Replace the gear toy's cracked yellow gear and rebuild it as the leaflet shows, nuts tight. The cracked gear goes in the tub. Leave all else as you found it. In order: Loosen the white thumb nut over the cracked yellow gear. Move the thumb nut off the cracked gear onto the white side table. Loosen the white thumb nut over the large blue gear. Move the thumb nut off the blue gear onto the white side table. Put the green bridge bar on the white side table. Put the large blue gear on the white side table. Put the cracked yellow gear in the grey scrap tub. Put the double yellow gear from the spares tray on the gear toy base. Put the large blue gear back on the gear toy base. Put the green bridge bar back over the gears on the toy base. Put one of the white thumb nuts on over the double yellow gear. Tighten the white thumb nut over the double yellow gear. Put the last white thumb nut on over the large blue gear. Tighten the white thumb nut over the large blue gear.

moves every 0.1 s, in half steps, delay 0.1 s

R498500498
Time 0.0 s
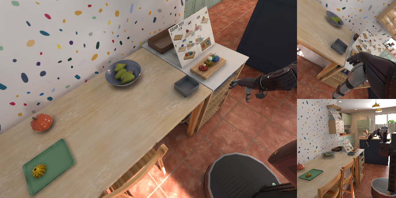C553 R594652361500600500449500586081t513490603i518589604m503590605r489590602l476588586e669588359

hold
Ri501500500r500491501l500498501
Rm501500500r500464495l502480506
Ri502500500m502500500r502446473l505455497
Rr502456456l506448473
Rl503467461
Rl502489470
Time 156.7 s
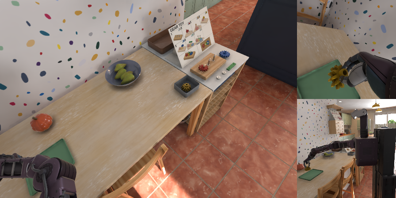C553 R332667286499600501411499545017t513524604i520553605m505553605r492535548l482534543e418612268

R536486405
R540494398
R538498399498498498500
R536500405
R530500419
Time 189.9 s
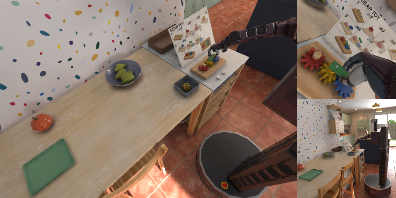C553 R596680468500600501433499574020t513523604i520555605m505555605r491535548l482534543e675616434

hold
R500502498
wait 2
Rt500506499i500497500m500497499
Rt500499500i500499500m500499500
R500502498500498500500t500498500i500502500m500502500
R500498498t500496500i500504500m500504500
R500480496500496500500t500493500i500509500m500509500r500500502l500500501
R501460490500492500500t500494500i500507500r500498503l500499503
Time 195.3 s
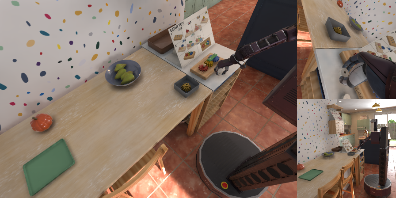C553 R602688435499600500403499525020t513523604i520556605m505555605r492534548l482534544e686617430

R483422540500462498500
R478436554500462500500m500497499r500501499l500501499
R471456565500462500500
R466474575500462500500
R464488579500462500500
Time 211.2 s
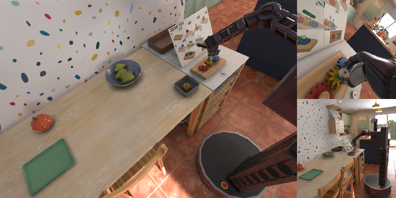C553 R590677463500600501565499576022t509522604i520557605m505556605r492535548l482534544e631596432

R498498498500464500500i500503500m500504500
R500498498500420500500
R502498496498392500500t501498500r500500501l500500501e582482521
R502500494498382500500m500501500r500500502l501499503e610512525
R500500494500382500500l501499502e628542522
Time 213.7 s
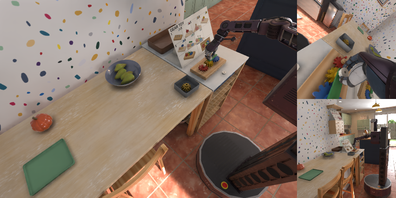C553 R590677463500600500416499446021t513523604i520557605m505556604r492534554l482533549e655616435

R500496498500596500500t502524491m500489496l501500498
R498498498500584502500t502521493i498489497m500490497r500500498l501500498e546452500
R498498498500576502500t503516495i498491498m500492498r500500498
R498498498500568502500t502514496i498493499m500494498r499500498l500500498
R498498498498564502500t502511497i498495499m500496498r499500498l500500498
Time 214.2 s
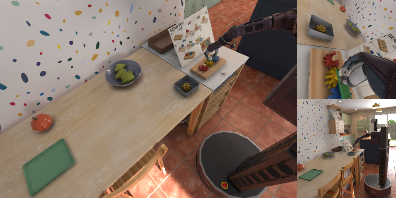C553 R591677463500600501401500516019t512524604i521556605m505555605r492534551l483533546e668607436

R498498496498560500500t501507498i499497499m500498499r500500498
R498500496500558500500t501504499i499498500m500499500r500501498l500501498
R498500498500574500500t502504499r500501499l500501499
R498498498500596500500t503506499i499498499r500502500e494554498
R498498500502610500500i499497499m500497499l500501500
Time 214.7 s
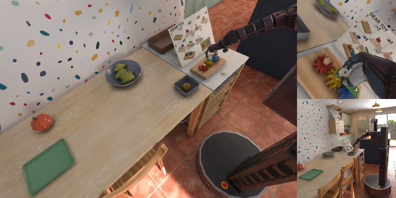C553 R590677463500600500426500568021t512523604i520556606m505556605r492534548l482534544e668603436

R498500500502618500500e440532503
R498500498500618500500t502508498e406496504
R498500498500620498500t502509498r499500499e388464499
R498500498500620498500l500500499
R500500498500620496500m500497499
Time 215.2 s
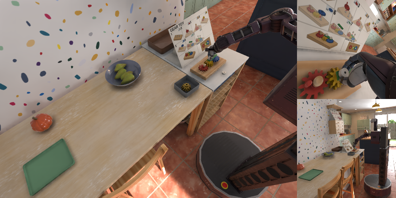C553 R590677463500600500518500598021t512523604i519556605m505556605r492536548l482535544e652606436

R500498500502592498500t502504499i500499499m500499499e387442469
R500496500502550498500t500499500i500501500m500501500r501500501l500500501
Rt500497500i500503500m500502500e473486490
R500498498498504498500t501496500i500505500m500504500
Rt501497500i500503500e492490495
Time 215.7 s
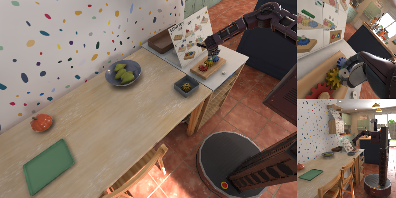C553 R590677463500600501565499576025t511520604i519558605m505557605r492535549l481535544e630596432

R498498496500502500500i500502500
Rr500500502l500500501
R502500498m500501500r500498503l500500502
R502500498i500501500r500498503l501498504
Rr500498503l500499503
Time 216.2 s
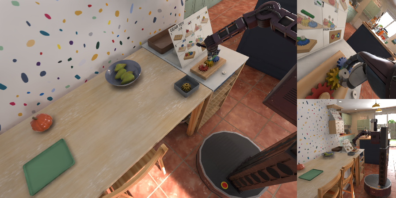C553 R590677463500600501565499576031t512518604i520561605m505561605r492534551l481535546e629595431

Rr499500504l500499503
R500498496500472500500l500499502
R500498498500426500500
R500500498500394500500l501500501e576478520
R500500496500384500500e606508525
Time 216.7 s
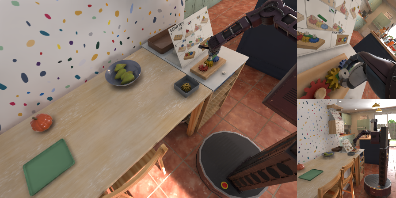C553 R590677463501600500538499592031t512517604i520561605m505561605r491534555l482532550e633593432

R500500496500382500500e628538524
R500498498500382502500e628544514
R500496500500380502500e613536505
R500496498500380500500
R502496500502400502500
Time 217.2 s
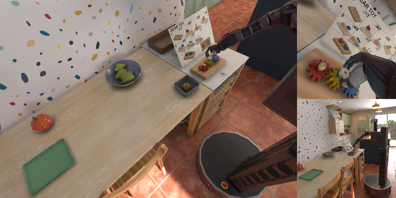C553 R590677463501600500440501580031t512517604i520561605m505561605r491534556l482533550e661599437

R500500500500428504500
R498498500500452502500
R498496500500460502500e486482499
R498496500502460500500
R498498500502458500500
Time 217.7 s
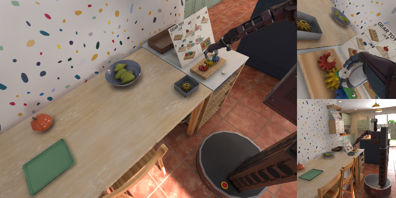C553 R590677463500600500407500537031t512517604i520561605m505561605r491534556l482533550e662593436

R500500498500446500500
R502500498498434500500e528604496
R502498498500424500500
R502500498500410500500
R498498496500396502500t500503500i500498500m500498500
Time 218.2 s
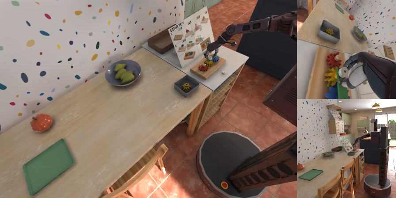C553 R591677463500600500401500484031t512517604i520561605m505561605r491534556l482533550e667611436

R498498494500420502500t500505500i500496500m500496500
R498498496500462502500
Rt500503500i500497500m500496500
R500498498502500498500i500501500m500500501
R500500498502536498500t501512497i500495499m500496499r500500498l500500499
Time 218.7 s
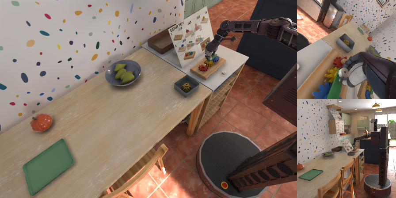C553 R590677463498600499418498442023t512522604i520558605m505557605r491534556l482533550e655617435

R500500500502580498500t502522492i499490497m500491496l500500498e574478502
R502498498500596500500t502518494i499492498m500493497r500500497
R500496496500586502500t503518494i499490498m500491497l501500498e554454500
R498496496500576502500i498489497r500500498l501501498
R498496496500570502500r500500498
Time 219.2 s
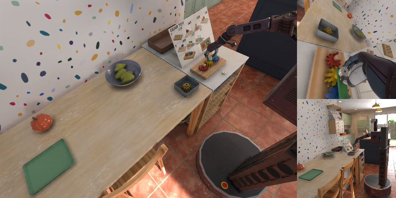C553 R591677463500600500400500501019t512525604i520557605m505556604r491534553l482533548e667611436

R498496496500564502500t503516495i498491498m500494498r500500498l500500498
R498498494500558500500t502513496i499493498m500495498r500500498l500500498
R498498496498558500500t502511497i499494499m500496499r500500498
R498498496500570500500t503509498i500496499m500497499r500501498l500500498
R498498498500592500500t503508498r500501498l500501498
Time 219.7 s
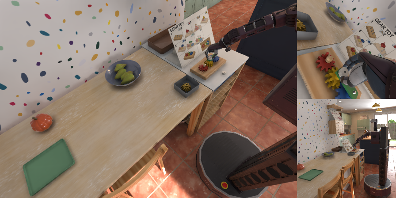C553 R591677463500600500415500553020t511524604i520557605m505556605r492534550l482534545e668601436

R496498498502610500500t503507498m500497499e476554500
R496498498502618500500r500501499e446542502
R496498498500620500500t503508498i499497499m500498499r500501499e414510503
R496498498500620500500t504510498i499497499m500497499e390472501
R496500498500622498500t505513497i499496499r500501499e369442493
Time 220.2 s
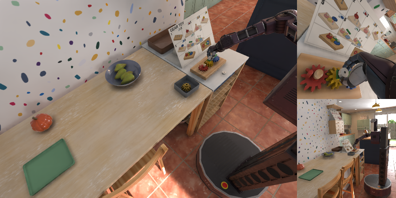C553 R591677463499600500493500600021t511522604i520556605m505556605r492535548l482535543e659609436

R498500500500620496500t505514496i499495499m500496498
R498496500502600496500t503508498i500497499m500498499e381448470
R498496502502560498500t500501500i500499500m500500501e424466476
R498496502t500497500i500502500m500502500r500499500
R500496500500506498500t501496500i500504500m500504500e481490493
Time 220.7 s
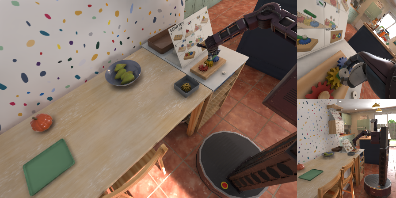C553 R590677463500600501564499577023t510521604i520556605m505556605r492536547l482535543e631597432

R500498498500482498500e502480498
R500498498500438498500i500502500
R502500496500400500500e572480520
R502500494498384500500e609506527
R500500494498382500500e629536526
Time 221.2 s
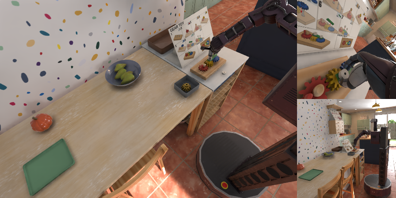C553 R590677463501600501523499597029t511518604i520560605m505560605r492535547l482535543e636592433

R500498498500382500500t501499500m500501500r500499503l500499502e630544515
R502498500502382502500i500501500l500499504e613536505
R502498498500380502500r500499506l501498504
R500496498500392502500l500500502
R500498500500422502500l501499502
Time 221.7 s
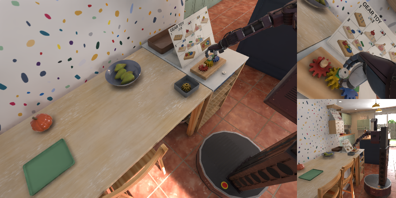C553 R591677463501600500429501570031t512517604i520561605m505561605r492534552l482533547e663598437

R498496500500448502500i500501500r500500502e492470497
R500498500500458502500i500501501l501499502e488484499
R500498502502460502500r500500502
R498496502502460500500l500500501
R498500498500450498500
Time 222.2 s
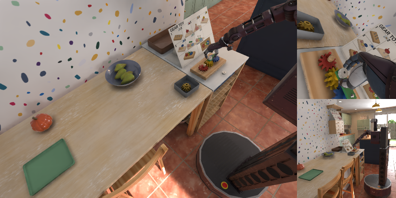C553 R590677463499600501405499531032t512517604i520562606m505561605r492533555l483532549e663593436

R500500496500434500500e532600495
R502498498500426502500l500501501e511596493
R504500500500414500500
R498498496500396500500i500498500
R496498494500412502500t501504501i500494500m500496501
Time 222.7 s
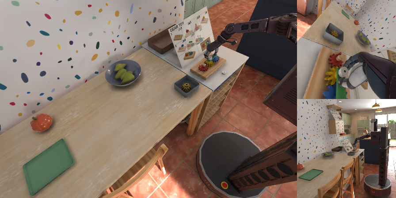C553 R591677463500600500405500470032t512517604i520562606m505561605r492534556l482533550e665613436

R498498496500454502500
R502498498502484500500t500504500m500495500
R502498498t500503499i500497499m500498499
R500498498502528498500t501509497i500493498m500496498r500500498l500500498
R500500500500574498500t501510497m500496498e570478502
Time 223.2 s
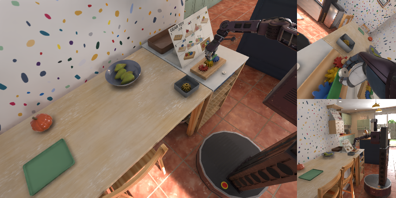C553 R590677463499600500418499443023t513522604i520557606m505557605r492534556l482533550e654617435

R502498500500596500500t501513497i499492498m500495498r500500497
R500496498500590502500t502514496i498490497m500494498l501500498e556454501
R498498498500580502500r500500498
R498498498502572502500t502512497i498491498r500500498l501500498
R500498496500564502500t502511497m499496499r500500498l500500498
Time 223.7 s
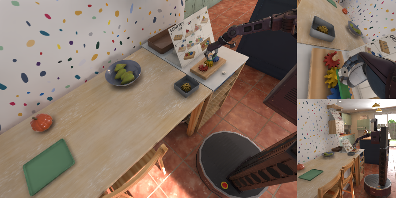C553 R591677463500600500401500512019t513524604i520556605m506555604r492533552l483533547e668608436

R500498496498558500500t501510497i499493498m499497499r500500498
R498498496498558500500t501509498i499494498m500498499r500500498l500500498
R498498496500566500500t502506498i499495498m500499499r500500498
R498498498500586500500t503505499i499496499l500501498
R498498498502604500500t503507498i499495499m500498499r500501499e482558499
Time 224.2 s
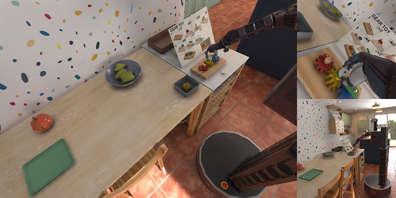C553 R591677463500600500422500562020t511523604i520556605m505556604r492533549l482533544e668602436

R498498498502616500500t503511498i499493499m500496499
R498498498502620500500t503514496i499492498m500495499r499501499l500501499e424518502
R498500498500622500500e396472503
R498500498500618498500t503513497i499492498r499501499e373442496
R498500498500620498500t504511497
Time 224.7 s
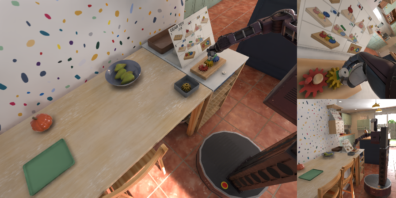C553 R591677463499600500510500600019t511523604i520555605m505555604r491534548l482535543e654608436

R498498500502608498500t503507498i499495499m500498499e371440468
R498496500502566498500t501502500i500499500m500499500e416462475
Rt500499500i500502500m500502500r500499500e459478485
R500498500500508498500t501497500i500504500m500504500
Rt501497500i500505500m500505500e490492495
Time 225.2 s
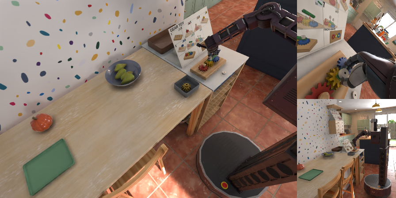C553 R590677463500600501564499576023t510520604i520556605m505556605r491534548l482535543e631596432

hold
R498498496498500500500t502499500
Rt501500500
Rt501500500i500501500r500500502l500499501
R500498496500498500500m500501500r500501504l500498505
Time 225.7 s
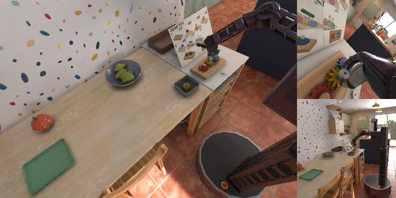C553 R590677463501600500565499576030t511518604i520560605m505560605r491534548l482535543e629595431

R500498496500468500500t501499500r500500504l500499504
R500498498502424500500e545472512
R502500498500392500500r500500502l500500501e582482521
R500500494498384500500l500500501e613516527
R500500494498382502500r500500502e632540523
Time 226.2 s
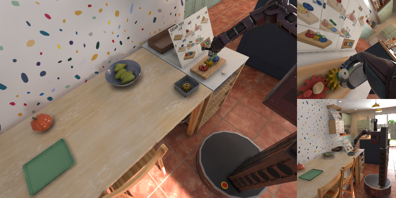C553 R590677463501600500517500599032t512517604i520561605m505561605r491534552l481533547e638592433

R500498498500382502500l501500501e623540512
R500498500502382502500r500500502l501500501e606530501
R500498498502382502500l500500501
R500498498500402502500l500500501
R500496500500432502500l500500501
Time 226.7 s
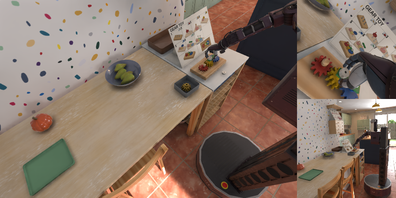C553 R591677462501600500425500566032t512517604i520561605m505561605r491534555l482533549e664599436

R498496500500452502500
R500498500500460502500e486484501
R500498502502462500500
R500500500502460500500
R498500498500446500500
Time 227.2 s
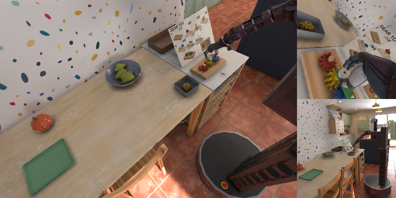C553 R590677463500600501405500530032t512517604i520561605m505561605r491534555l482533549e663594436

R500498498500432500500e528602496
R502498498500424500500
R504500498500410500500
R498498496500396502500t500503501i500496500m500497501
R496498494500418502500t500504501i500495500m500496501
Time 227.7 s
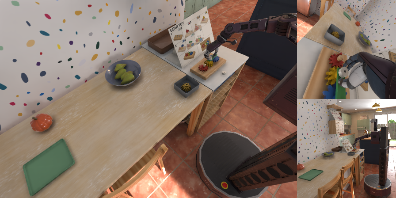C553 R591677463500600500406500467032t512517604i520561605m505561605r491534555l482533549e664613436

R496498496500460500500t500505500m500496500
R500498498
Rt501510498i499495499m500495499r500500499l501500499
R500498498502536500500t501512497i499493498m500495498r500500498l501500498
R500500500502580498500t501510497m500495498
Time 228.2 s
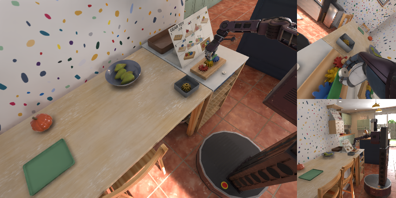C553 R590677463499600499417499444021t513522604i520556605m505556605r491534555l482533549e654616435

R502498498502596500500t501509498m500496499r500500498l500500498e578466502
R500496498500586502500r500500498l500500498
R498498498500578502500t501509498i498493499m500495499r500500498e528444502
R498498498500570502500r500500498l500500498
R500498496500564502500t501508498i499495499m500497499r500500498
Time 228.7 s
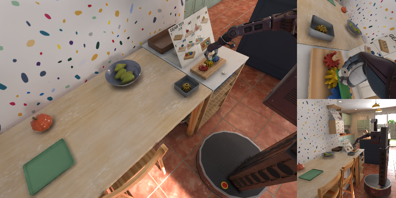C553 R590677463500600501401500514020t512523604i520556605m505555605r492534551l482533546e668608436

R500498496498560500500t501506499i499496499m500498499r500500498l500501498
R500498496498558500500t501504499i499497499m500499499r500501498
R500500496500568500500t502502499i499498499r500501500l500501500
R500498498502590500500t502502500m500499500r500500501l500500502
R498498500502610500500t502503500r500500502e476558500
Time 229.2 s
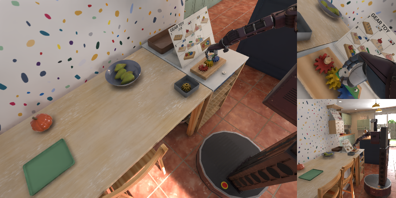C553 R591677463500600500424500565021t512522604i520557605m505556605r492535549l482534544e668602436

R498498500502618500500t501507499i499494499m500496499
R498500498500620500500t502510498r500501499l501500499e418512503
R498500498500618500500t502509498e388468501
R498500496500620498500t502506498i500497499m500498499r500501498l500500498e371440492
R500500498500620496500t502505499i500498500m500499500r500500499
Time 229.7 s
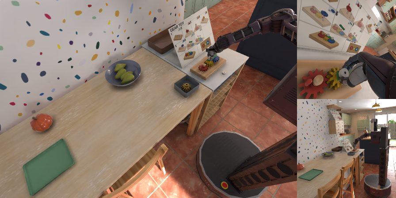C553 R590677463499600500514500599020t511522605i520555605m505555605r492535550l482534545e653607436

R500498498502600498500t501502500i500499500m500499500l500500501e377446470
R500496498502558498500t500500501r500500501l500500501e426462476
R500496498500522498500t500498500i499502500m500502500
R500498498t501496500i499504500m500504500e485490493
R500498498500482500500t501496500i500506500m500506500r500499501l501500501e500480498
